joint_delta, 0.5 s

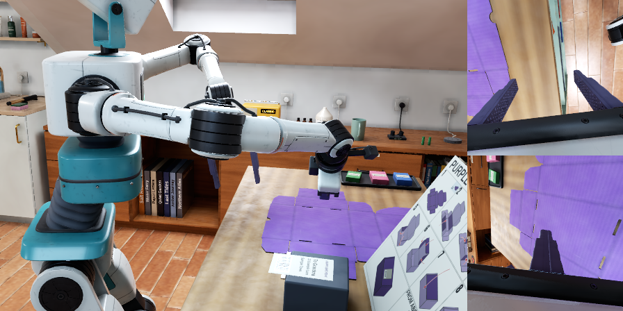R joints 91 47 -102 80 -52 49 -145, 591 -145 934, 21 65 -73, -23 -69 -69, 0. L joints 108 30 -115 120 -96 65 -18, 407 81 896, 20 -7 -98, -92 32 -21, 110. Torso joints 351. Base. Camera 177 -1194 1350, 16 95 -28, 99 -16 2

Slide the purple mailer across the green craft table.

R417483513439533460411500 L497500498500496498501500 T503
